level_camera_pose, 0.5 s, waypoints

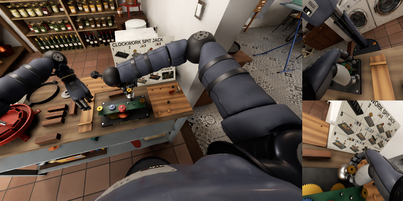R -127 460 398, 0 100 0, 25 0 97, 29, tips 16 25 124, 24 68 125, 6 69 125, -10 43 56, -22 42 50. L -336 450 292, 1 100 0, -62 1 79, 34, tips 15 -22 124, 23 -71 126, 6 -71 125, -10 -40 66, -22 -40 59. Base. Camera 1402, 0 82 58, 100 0 0
R468615349500600500525500597029t500500500i500500500m500500500r500500500l500500500 L416612323501600500438501579034t500500500i500500500m500500500r500500500l500500500 B500500500

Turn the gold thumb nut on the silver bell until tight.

R468615349500600500427500568030t499500500i500502500m500501500r500498505l501497505 L416612323501600500439501579034i500499500l501500500
